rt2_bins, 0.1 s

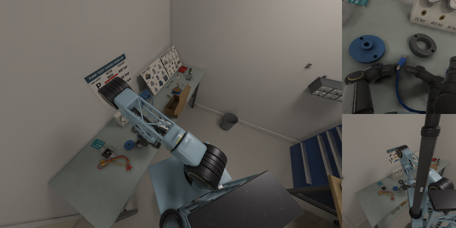R 535 276 10, 61 47 -64, 69 -71 13, 25, tips 0 -25 157, 30 125 157, 0 23 160, -30 126 156. Base. Camera 8 175 988, 56 -23 -80, -38 -93 0

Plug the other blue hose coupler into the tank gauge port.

0 128 128 128 128 128 128 227 128 130 128 128 128 128 128 126 128 128 128 128 128 128 128
